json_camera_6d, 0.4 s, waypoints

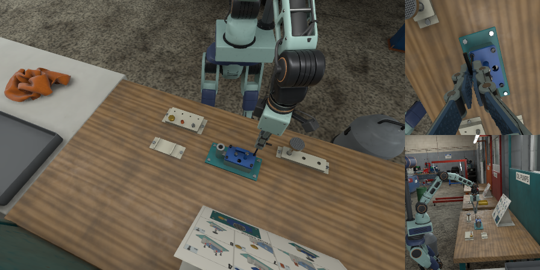R 179 23 612, -1 52 85, -39 78 -48, 4. Base. Camera 681, 1 -52 -85
{"arm": {"position": [0.179, 0.023, 0.612], "rotation": [0.919, 0.338, -0.202, -0.393, 0.782, -0.484], "gripper": 0.004}, "base": [0.000, 0.000, 0.000]}

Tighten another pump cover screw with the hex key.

{"arm": {"position": [0.179, 0.024, 0.612], "rotation": [0.895, 0.384, -0.228, -0.446, 0.764, -0.467], "gripper": 0.000}, "base": [0.000, 0.000, 0.000]}
